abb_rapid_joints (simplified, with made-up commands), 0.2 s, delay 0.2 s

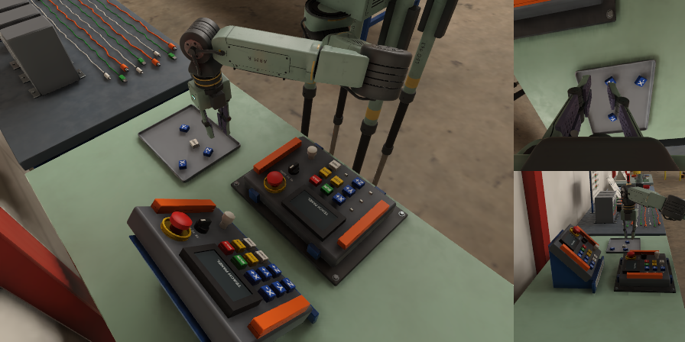R joints -61 110 75 119 66 93 39, 617 -19 105, -1 1 -100, 98 -17 -1, 27. Torso joints 573. Base. Camera 962 545 716, -41 -49 -77, -74 67 -3
MoveAbsJ [-61.4,109.8,75.5,119.3,65.6,92.7,39.0], v10, fine, tool0;
g_MoveTo 27.4;
Set_torso [572.8];
Set_base [0.0,0.0,0.0];

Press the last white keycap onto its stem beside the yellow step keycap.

MoveAbsJ [-47.7,108.5,79.6,113.3,69.1,91.7,34.6], v300, fine, tool0;
